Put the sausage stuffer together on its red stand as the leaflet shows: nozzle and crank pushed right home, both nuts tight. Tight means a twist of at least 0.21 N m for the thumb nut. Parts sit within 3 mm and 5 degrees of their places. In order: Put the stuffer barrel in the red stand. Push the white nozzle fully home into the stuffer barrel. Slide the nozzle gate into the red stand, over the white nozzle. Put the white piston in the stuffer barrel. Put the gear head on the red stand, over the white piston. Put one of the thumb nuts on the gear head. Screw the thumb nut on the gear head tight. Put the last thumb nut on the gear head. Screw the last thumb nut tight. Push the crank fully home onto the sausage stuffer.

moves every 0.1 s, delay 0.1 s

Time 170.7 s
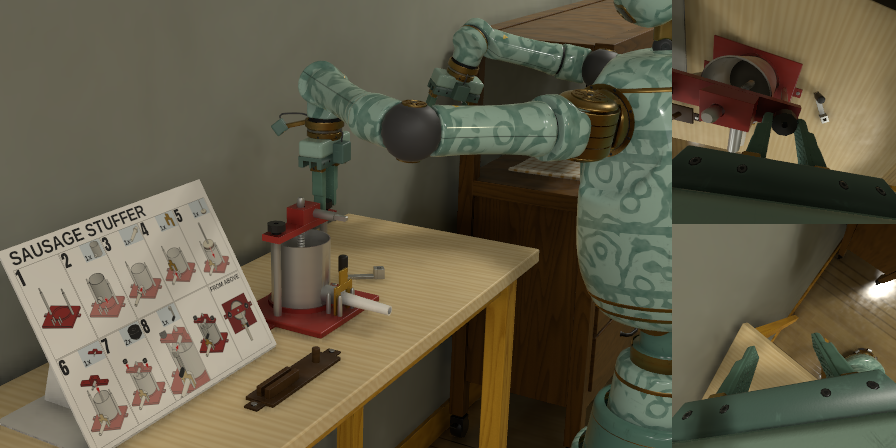C518 R565625830470594516593526526071e652590813 L498633700501600499557500582030e530582636

L497500501500558502500
L497500502500559502500
L498500502500559502500
L498500502501559502500
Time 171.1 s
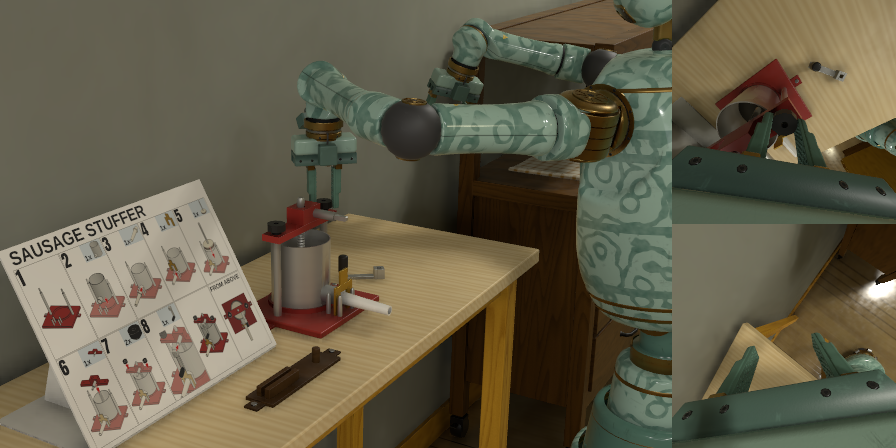C518 R564625830470594516593525526071e652590813 L498633700501600499598499519030e530582636

L498500503501559502500
L499500503501559501500e500495499
L499500503501558501500
L500500502501558501500
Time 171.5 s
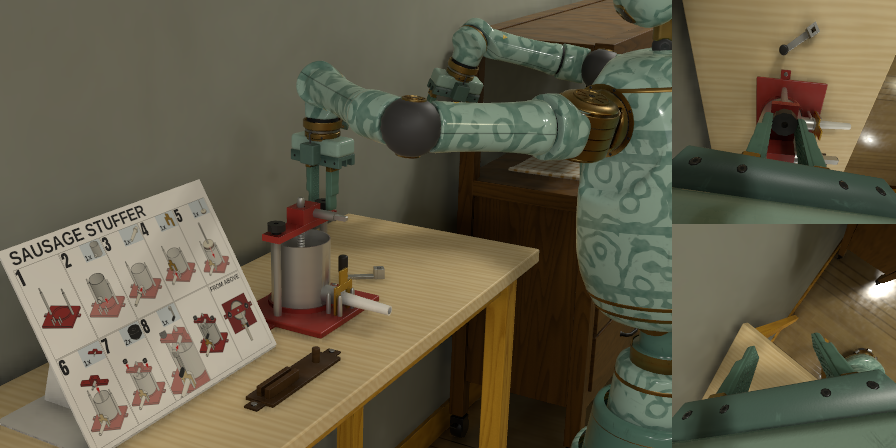C518 R564625830470594516593525526071e652590813 L497633700500600499569499428030e530580637

L500500502501558501500
L501500502501557501500
L501500502501552501500
L501500501501531501500
